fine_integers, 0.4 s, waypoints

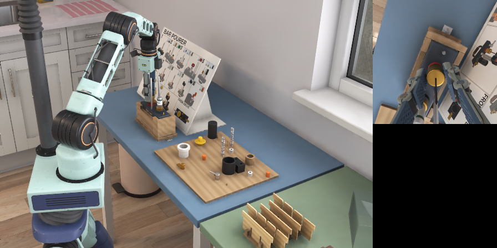R 288 541 132, 0 1 -100, 48 88 1, 32. Base. Camera 188 -1323 1001, 12 87 -48, 99 -13 1
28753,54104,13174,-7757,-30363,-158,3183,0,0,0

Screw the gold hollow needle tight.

29039,54354,13105,-19724,-24346,-102,1994,2,2,0
